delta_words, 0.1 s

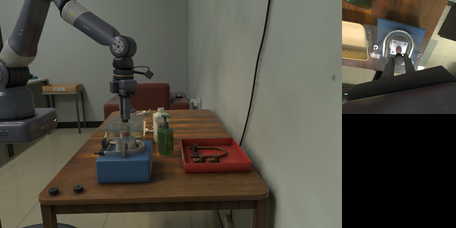R -160 206 888, -3 100 -3, 50 0 -87, 27. Base. Camera 414, 0 23 97, 100 2 0

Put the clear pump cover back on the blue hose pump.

R left 1 down 3 close 27 B500500500
